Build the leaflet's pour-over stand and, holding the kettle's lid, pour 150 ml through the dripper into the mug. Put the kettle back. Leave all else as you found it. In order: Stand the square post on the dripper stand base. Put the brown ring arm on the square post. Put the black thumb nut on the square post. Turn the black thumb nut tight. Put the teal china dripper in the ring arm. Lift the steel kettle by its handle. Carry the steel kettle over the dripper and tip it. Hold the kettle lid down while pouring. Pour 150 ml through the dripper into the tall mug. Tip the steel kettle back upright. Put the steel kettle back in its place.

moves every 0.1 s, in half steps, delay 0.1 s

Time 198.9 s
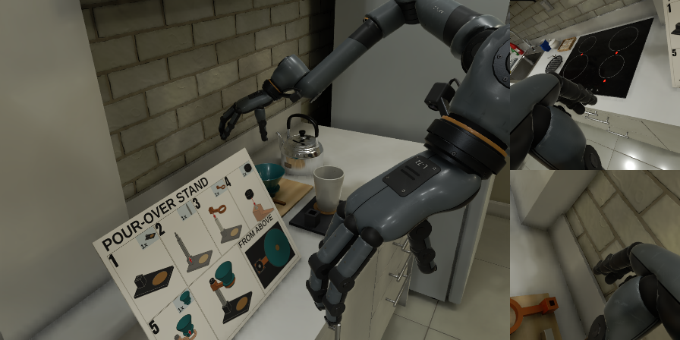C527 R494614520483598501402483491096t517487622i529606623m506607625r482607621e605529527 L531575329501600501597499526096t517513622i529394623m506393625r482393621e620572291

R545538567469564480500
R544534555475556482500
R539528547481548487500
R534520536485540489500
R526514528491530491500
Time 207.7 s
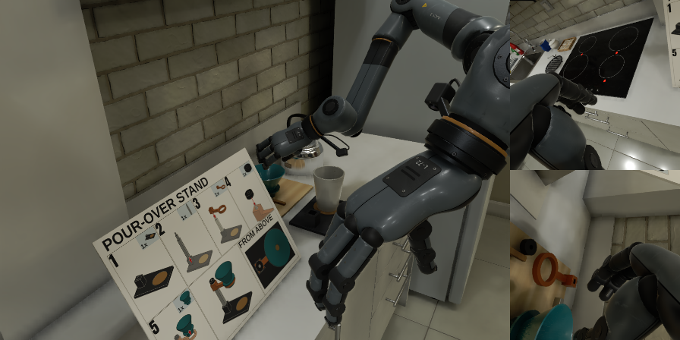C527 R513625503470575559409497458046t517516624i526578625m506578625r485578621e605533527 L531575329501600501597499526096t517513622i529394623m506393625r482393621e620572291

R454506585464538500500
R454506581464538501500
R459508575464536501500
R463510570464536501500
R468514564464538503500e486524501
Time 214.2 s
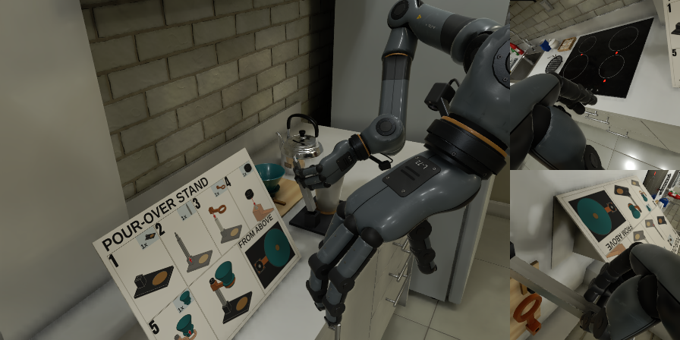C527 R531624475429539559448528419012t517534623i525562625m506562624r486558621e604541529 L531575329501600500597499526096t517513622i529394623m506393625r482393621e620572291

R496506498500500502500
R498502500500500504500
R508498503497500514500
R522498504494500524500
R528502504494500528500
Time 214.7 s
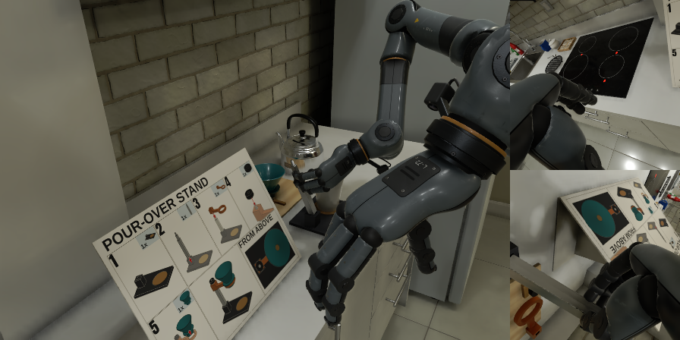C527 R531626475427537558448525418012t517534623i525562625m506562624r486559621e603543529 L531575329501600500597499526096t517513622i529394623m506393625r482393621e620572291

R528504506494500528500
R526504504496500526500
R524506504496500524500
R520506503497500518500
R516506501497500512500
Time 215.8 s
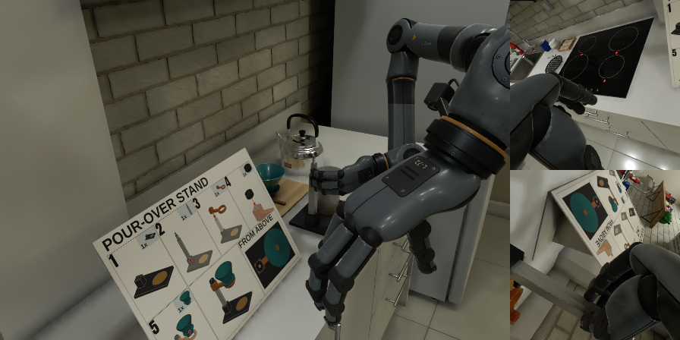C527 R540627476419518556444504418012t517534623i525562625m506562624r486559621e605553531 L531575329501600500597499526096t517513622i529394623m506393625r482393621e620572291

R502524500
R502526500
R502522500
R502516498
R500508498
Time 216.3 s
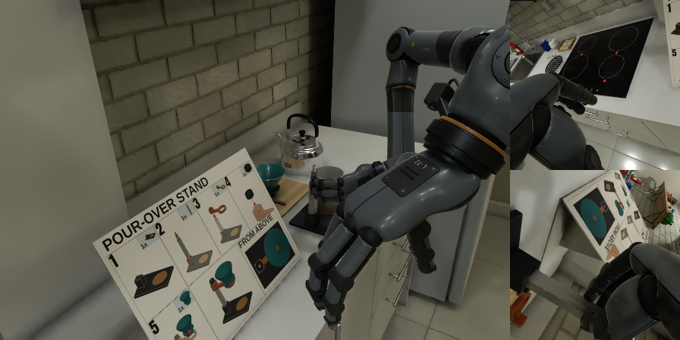C527 R540633476419518556444504418012t517534623i525562625m506562624r486559621e605559530 L531575329501600500597499526096t517513622i529394623m506393625r482393621e620572291

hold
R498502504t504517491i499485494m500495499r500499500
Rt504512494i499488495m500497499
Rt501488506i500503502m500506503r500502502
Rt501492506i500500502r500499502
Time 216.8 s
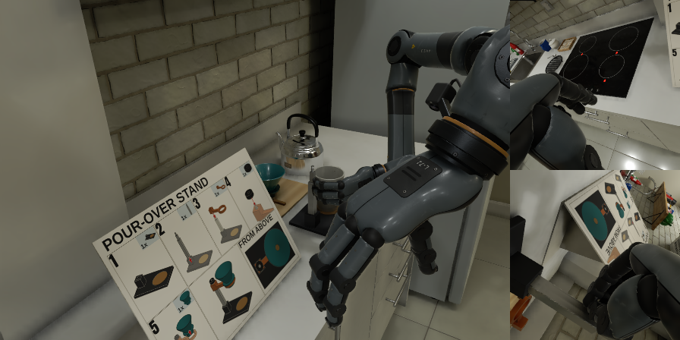C527 R540634475419518556444503417000t516548618i524555623m506556622r487554619e605561530 L531575329500600501597499526096t517513622i529394623m506393625r482393621e620572291

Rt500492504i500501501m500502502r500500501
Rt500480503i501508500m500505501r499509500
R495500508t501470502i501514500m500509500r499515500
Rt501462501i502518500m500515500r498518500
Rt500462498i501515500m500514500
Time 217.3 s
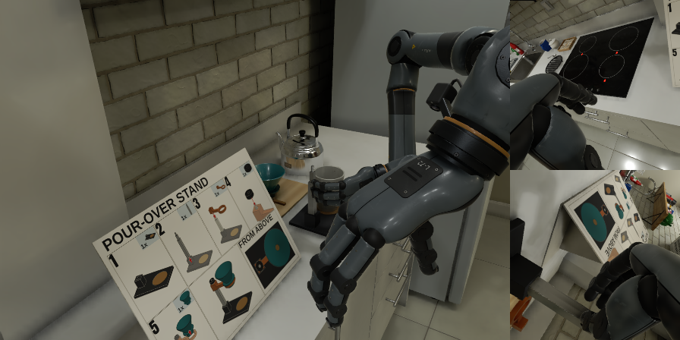C527 R540634475419518556443504418023t518527623i525567625m506567625r486565621e605561530 L531575329500600501597499526096t517513622i529394623m506393625r482393621e620572291

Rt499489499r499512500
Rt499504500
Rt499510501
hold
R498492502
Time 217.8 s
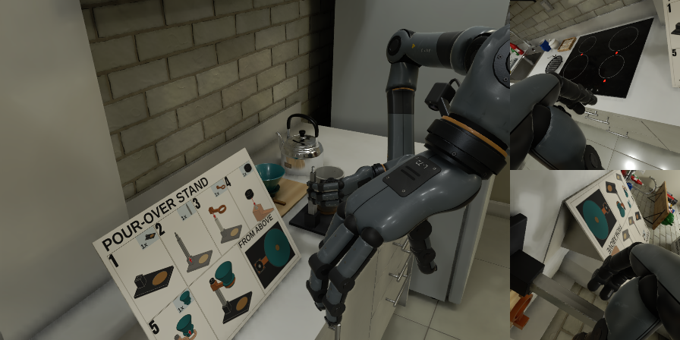C527 R540634476419518556443504418050t517512623i526579625m506579625r485579621e605560530 L531575329501600501597499526096t517513622i529394623m506393625r482393621e620572291

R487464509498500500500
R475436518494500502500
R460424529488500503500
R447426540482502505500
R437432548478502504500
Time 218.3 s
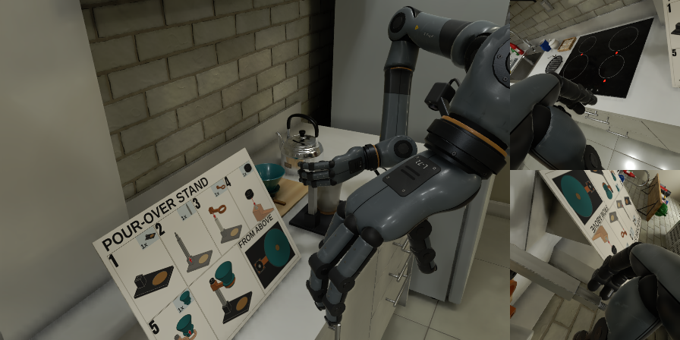C527 R533621481419520555443497418049t517514623i526579625m506579625r485579621e605546530 L531575329501600500597499526096t517513622i529394623m506393625r482393621e620572291

R428440551474504506500
R426450555470506506500
R422456557468508506500
R420464557468510504500
R418470556464512501500
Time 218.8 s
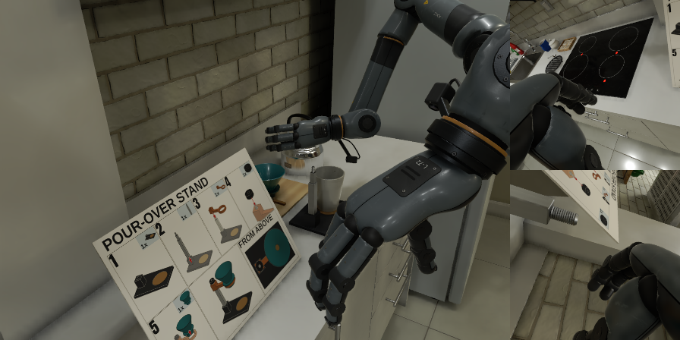C527 R513607495421531553440473425049t516514623i526579625m506579625r485579621e606529527 L531575329501600500597499526096t517513622i529394623m506393625r482393621e620572291

R416478558460516501500
R416486556458518499500
R418494552458522497500
R423502547458526493500
R429510537459528491500
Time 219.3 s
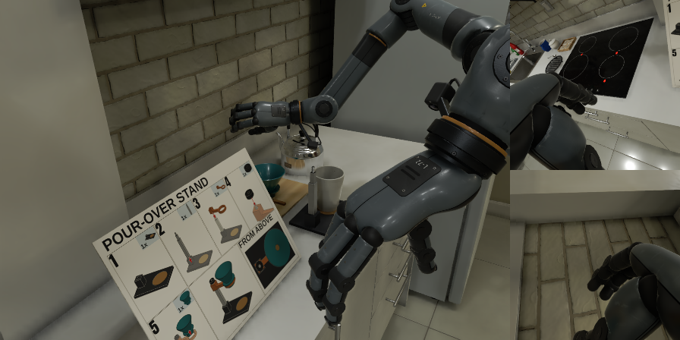C527 R491604510430552550428450452049t516514623i526579625m506579625r485579621e604533528 L531575329500600500597499526096t517513622i529394623m506393625r482393621e620572291

R438518530459530487500
R446526520459532485500e468546496
R453532515463532483500
R457536507465530482500
R466542502465530480500
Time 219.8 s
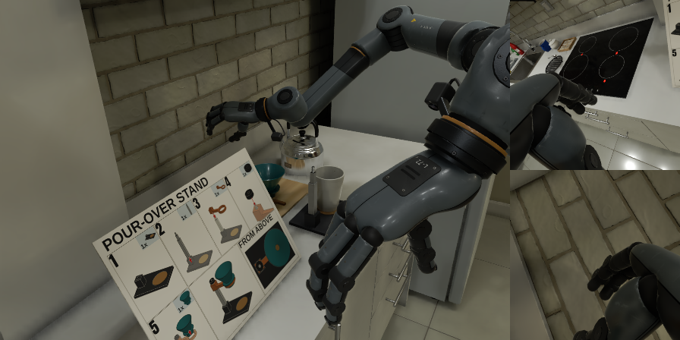C527 R476611517453577543413450495049t516514623i526579625m506579625r485579621e596546527 L531575329500600500597499526096t517513622i529394623m506393625r482393621e620572291

R472546498465532478500
R474550494466530476500
R479554489466530476500
R481558485466530476500
R483564483466528474500
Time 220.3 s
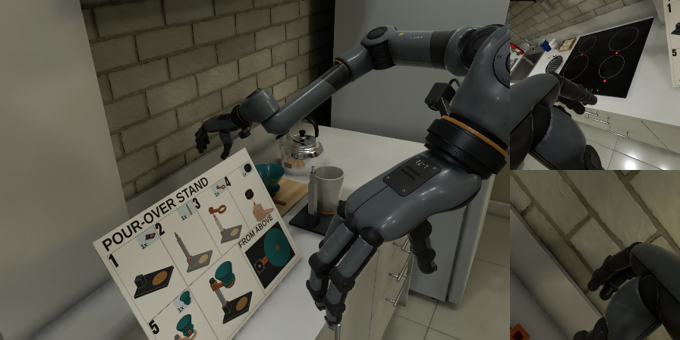C527 R469624516481596522410474534049t516514623i526579625m506579625r484579621e585556521 L531575329500600500597499526096t517513622i529394623m506393625r482393621e620572291

R485568483468528476500
R489568485475522482500e461534459
R493560489483516489500e470528466
R498534494490508493500
hold
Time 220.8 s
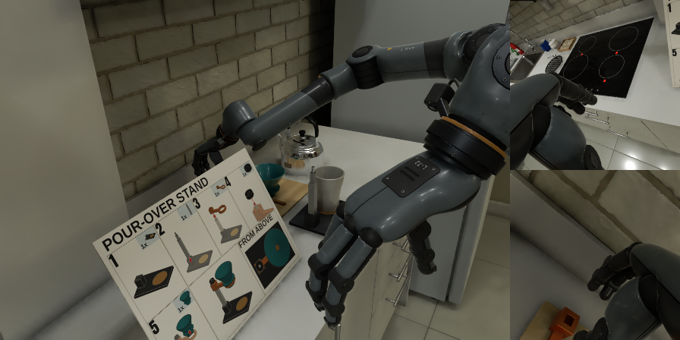C527 R466641511500600500417500555049t516514623i526579625m506579625r485579621e574566511 L531575329501600500597499526096t517513622i529394623m506393625r482393621e620572291

hold
R500500500
Ri500499500m500499500
R498516500t500505500i500495500m500495500r500495500
R500538500
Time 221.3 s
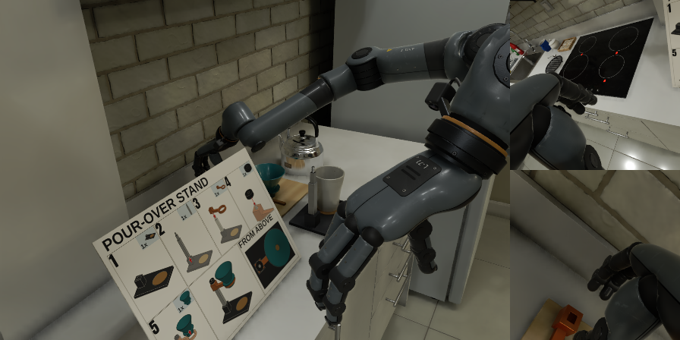C527 R466642511501600500417501555048t516514623i526578625m506578625r485579621e573567510 L531575329501600500597499526096t517513622i529394623m506393625r482393621e620572291

R500552500500498500500t500505500i500495500m500495500r500495500
R500552502t500504500i499495500m500495500r500495500
R500544502i500495500m500495500r500495500
R500530500t500503500i499495500m500495500r500495500
R500514498t500503500i500499500m500499500r500495500
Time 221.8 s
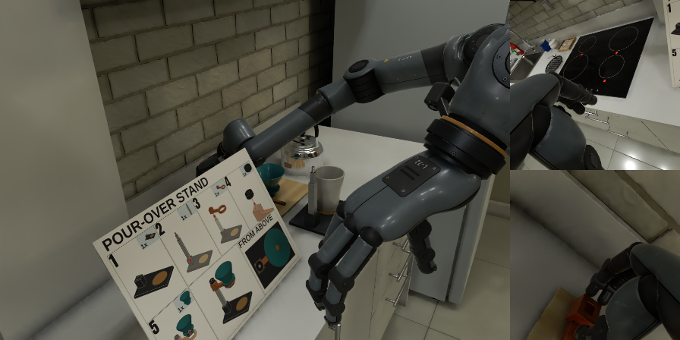C527 R466654511501600500416501554033t517520623i526570625m506570625r485571621e572573506 L531575329501600500597499526096t517513622i529394623m506393625r482393621e620572291

Rt500504500m500501500r500495500
Rt500504500r500495500
R500500500t500504500r500495500
Rt500504500r500495500
Rt500504500r500495500
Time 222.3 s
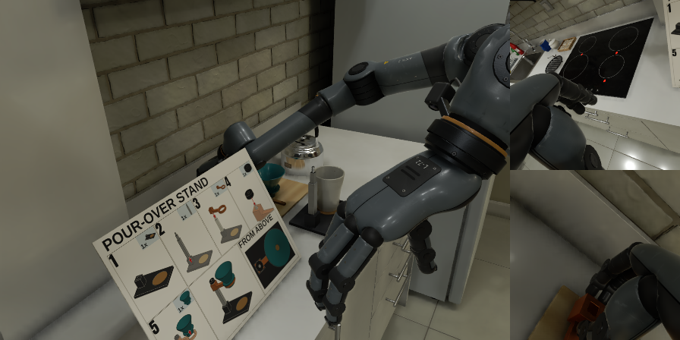C527 R466656511501600500416501555028t517526623i526570625m506570625r486563621e571575505 L531575329501600500597499526096t517513622i529394623m506393625r482393621e620572291

Ri500497499m500498499r500501500
Rt502517495i499489497m500494498
Rt504530488i498481494m500490496
Rt504535484i498479493m500489496
Ri498478493m500488496
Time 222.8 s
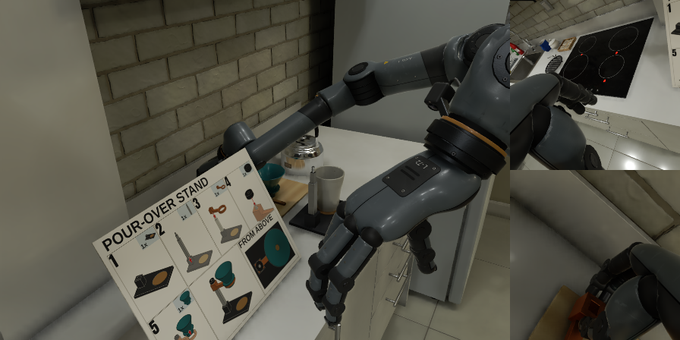C527 R466656511501600500416501555022t516530623i525568624m506569624r486563621e571575505 L531575329501600500597499526096t517513622i529394623m506393625r482393621e620572291

R502498500t505533485r500499500
Rt506532486m500487496
hold
hold
R505466492498496498500
R511432485496492498500
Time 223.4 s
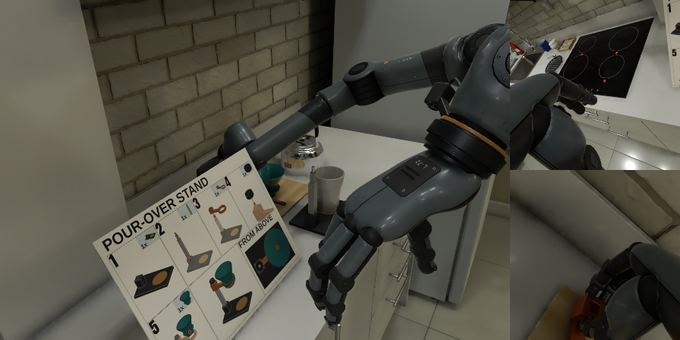C527 R466656511500600500416500555022t515530623i525568625m506570624r486562621e572575505 L531575329501600500597499526096t517513622i529394623m506393625r482393621e620572291

R522414473494486498500
R537416462494478496500e531434548
R551424455492468493500
R561432452492460495500t507533485
R571442455494454498500
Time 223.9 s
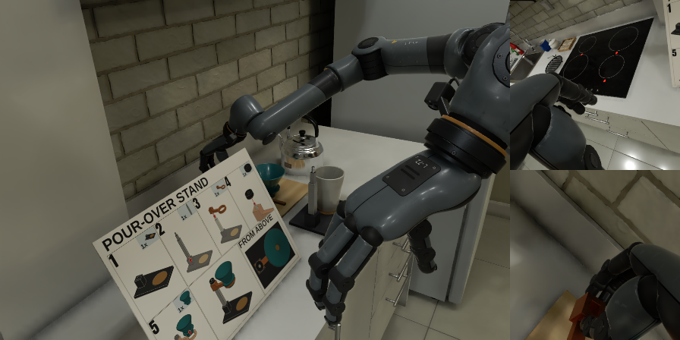C527 R474636503504600496408505539022t515531623i525568625m506570624r486562621e579560517 L531575329501600501597499526096t517513622i529394623m506393625r482393621e620572291

R579448461494450500500
R583454466496448502500
R584458470498448502500
R584460472498448502500
R584462476500448504500
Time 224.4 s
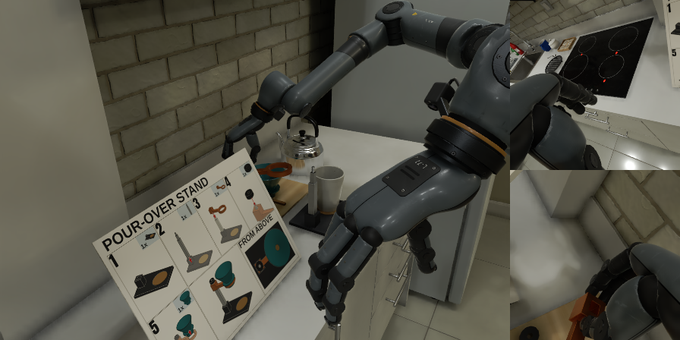C527 R495623493505600495400504495022t515530623i525568625m506569624r486562621e596540526 L531575329501600500597499526096t517513622i529394623m506393625r482393621e620572291

R586462478500448506500
R586462478502448504500t508533485i498478492
R586462476502448504500
R586462472502448504500e557460492
R584464468504450502500
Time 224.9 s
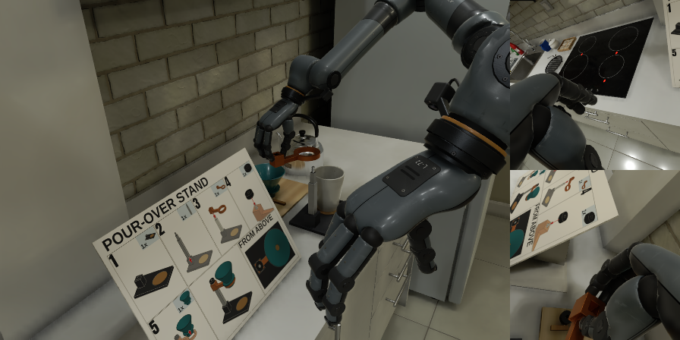C527 R517613487501600497414500449022t517530623i525568625m506569624r486562621e610520525 L531575329501600500597499526096t517513622i529394623m506393625r482393621e620572291

R583468466504450500500
R572482469504456500500
R556496472502466498500
R531502484502482498500
R510500495500494498500
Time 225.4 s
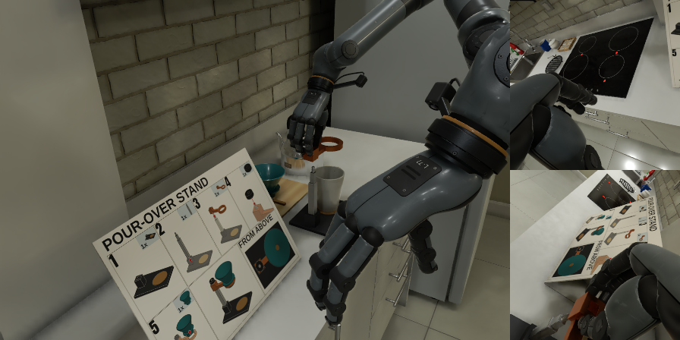C527 R537607478499600500442499419022t517530623i525568625m506569624r486562621e623515523 L531575329501600501597499526096t517513622i529394623m506393625r482393621e620572291

hold
R500500500
R500502500
R496514502500498498500
R494524502
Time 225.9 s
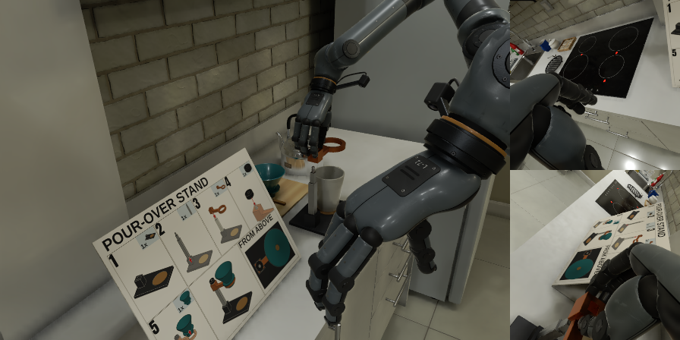C527 R539607478500600500444500417022t517530623i525568625m506568624r486562621e623516524 L531575329501600500597499526096t517513622i529394623m506393625r482393621e620572291

R496526502
R498520500t505533485
R500516500
R502514500
hold
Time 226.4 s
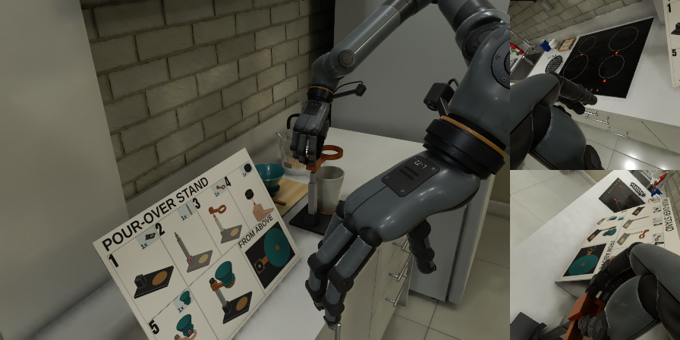C527 R538613478501600499445500417022t517530623i525568625m506569624r486562621e619518524 L531575329501600500597499526096t517513622i529394623m506393625r482393621e620572291

hold
R500500500
hold
hold
R500500500
R500502500
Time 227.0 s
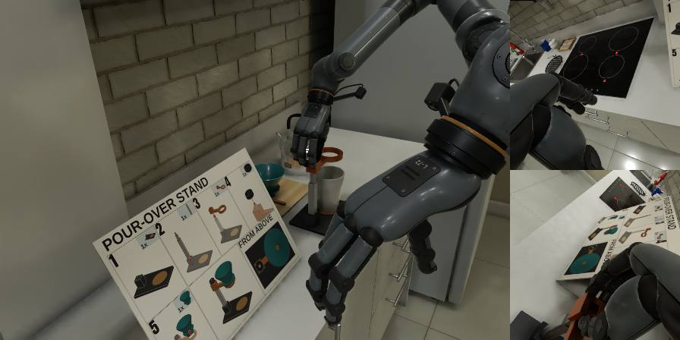C527 R538615478501600500445500417022t517530623i525568625m506569624r486562621e618518525 L531575329501600500597499526096t517513622i529394623m506393625r482393621e620572291

R500506500500502500500
R500508500
R500508500
R500508500
hold
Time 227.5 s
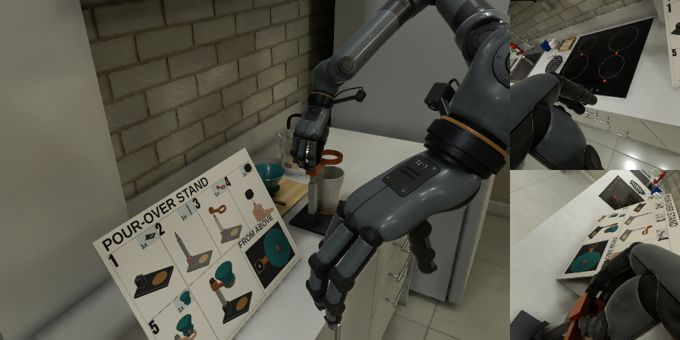C527 R538617478501600499444500417022t517530623i525568625m506569624r486562621e617519525 L531575329501600500597499526096t517513622i529394623m506393625r482393621e620572291

hold
R502500500
hold
R500500500
R500510500
R500520500
R500522500
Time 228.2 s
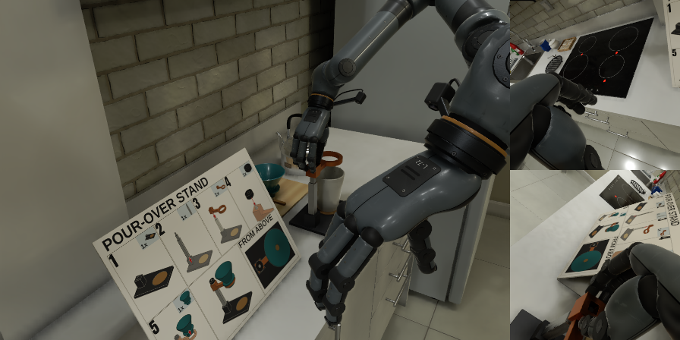C527 R538618478500600500444500417022t517530623i525568625m506569624r486562621e617519525 L531575329501600500597499526096t517513622i529394623m506393625r482393621e620572291

R500520500
R500516500
R502510500t504533485
R502506500
hold
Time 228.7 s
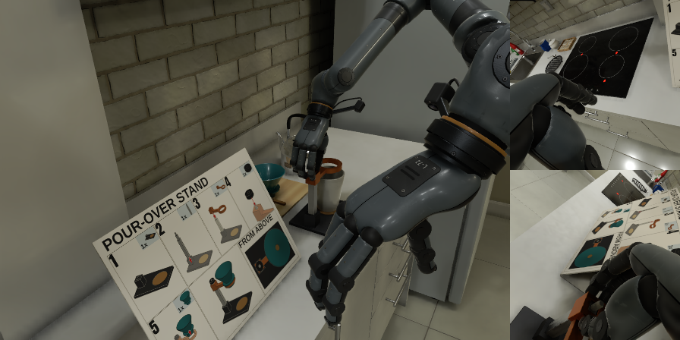C527 R537623478500600499444500417022t517530623i525568625m506569624r486562621e614521525 L531575329501600500597499526096t517513622i529394623m506393625r482393621e620572291

hold
hold
R502504500t503517495i499489497m500493498
R502502500t501500500i500499500m500499500
Rt500499500i500501500m500501500r500501500
Rt500499500i500502500m500502500r500502500
